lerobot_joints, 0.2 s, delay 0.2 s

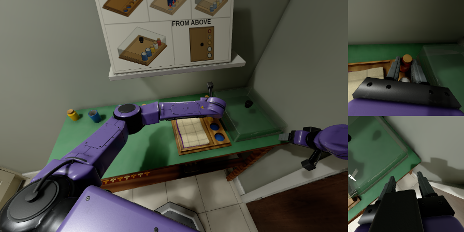R joints 154 17 -10 116 2 -3 -20, 550 -351 90, 54 0 -84, 0 -100 0, 60. L joints 75 11 94 74 -133 -92 -67, 696 29 73, 81 20 -56, 24 -97 0, 31. Torso joints 671. Base. Head 19 50. Camera 123 25 582, 61 21 -77, 33 -95 0
{"right_j1.pos": 153.6, "right_j2.pos": 16.7, "right_j3.pos": -9.8, "right_j4.pos": 116.3, "right_j5.pos": 1.8, "right_j6.pos": -3.3, "right_j7.pos": -19.5, "right_grip.pos": 64, "left_j1.pos": 75.1, "left_j2.pos": 11.0, "left_j3.pos": 94.1, "left_j4.pos": 74.0, "left_j5.pos": -132.9, "left_j6.pos": -92.4, "left_j7.pos": -67.3, "left_grip.pos": 32, "t1.pos": 670.5, "forward.pos": 0.0, "left.pos": 0.0, "turn_left.pos": 0.0, "pan.pos": 19.0, "tilt.pos": 50.1}

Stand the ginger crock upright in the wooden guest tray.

{"right_j1.pos": 153.6, "right_j2.pos": 16.7, "right_j3.pos": -9.8, "right_j4.pos": 116.3, "right_j5.pos": 1.8, "right_j6.pos": -3.3, "right_j7.pos": -19.5, "right_grip.pos": 64, "left_j1.pos": 74.9, "left_j2.pos": 11.5, "left_j3.pos": 93.5, "left_j4.pos": 74.0, "left_j5.pos": -133.3, "left_j6.pos": -91.5, "left_j7.pos": -67.3, "left_grip.pos": 22, "t1.pos": 670.6, "forward.pos": 0.1, "left.pos": 0.0, "turn_left.pos": 0.0, "pan.pos": 18.9, "tilt.pos": 50.1}
